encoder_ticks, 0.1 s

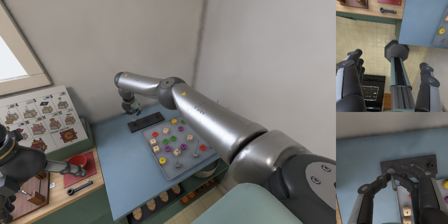R joints 88 7 -114 32 -59 3 -144, 802 -200 135, 36 -10 -93, -10 -99 7, 0, tips 0 -10 145, 23 25 147, 0 8 146, -23 25 147. L joints 138 34 -112 130 -69 34 -85, 389 134 365, 0 0 -100, 0 -100 0, 126, tips 0 76 145, 23 -74 147, 0 -74 147, -23 -74 147. Torso joints 845. Base. Head -32 42. Camera 128 -44 729, 63 -39 -67, -53 -85 0
3047,2122,754,2407,1379,2084,411,0,0,-10,145,23,25,147,0,8,146,-23,25,147,3619,2435,777,3532,1260,2434,1082,126,0,76,145,23,-74,147,0,-74,147,-23,-74,147,845,0,0,2048,1687,2523

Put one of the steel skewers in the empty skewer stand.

3043,2119,751,2401,1382,2087,409,0,0,-4,142,23,25,147,0,-1,142,-23,25,147,3619,2435,777,3532,1260,2434,1082,126,0,76,145,23,-74,147,0,-74,147,-23,-74,147,845,0,0,2048,1687,2523
